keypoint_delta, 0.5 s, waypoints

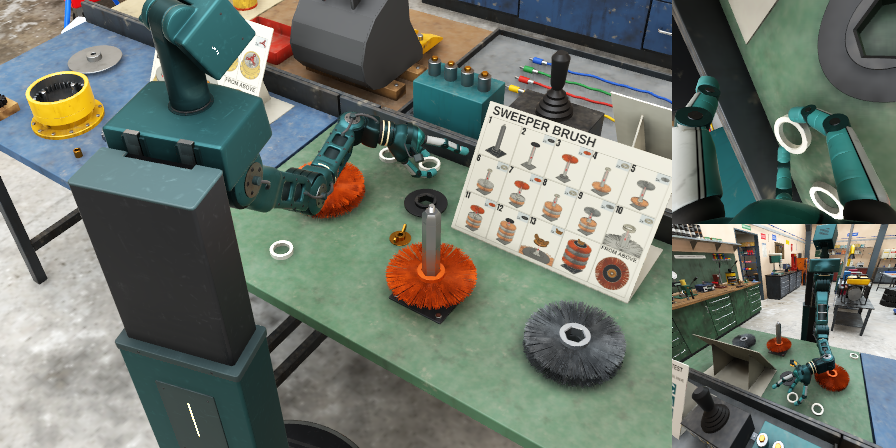R 156 1178 1525, 63 77 14, -78 60 21, 90, tips 0 -88 152, 13 8 152, -49 28 154. Base. Camera 1217, -5 66 75, 100 7 0

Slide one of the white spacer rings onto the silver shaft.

R465364394477507414527491460i495497498m510495500 B500500500
